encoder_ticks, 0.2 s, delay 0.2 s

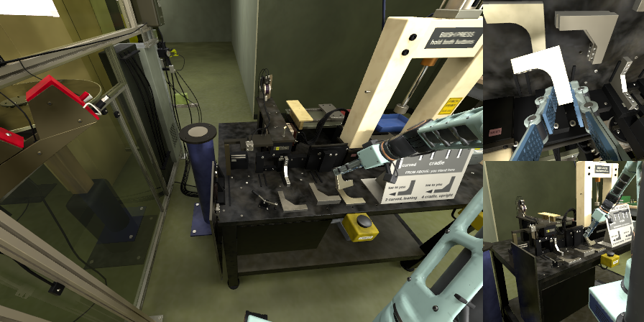R joints 37 34 21 94 27 44 -73, 616 -90 111, 36 39 -85, -59 80 11, 23. Torso joints 264. Base. Camera 2 156 610, 74 19 -65, 25 -97 0
2472,2429,2282,3118,2350,2554,1212,23,264,0,0,2048

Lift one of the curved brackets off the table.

2667,2489,2451,3195,2527,2497,906,0,264,0,0,2048
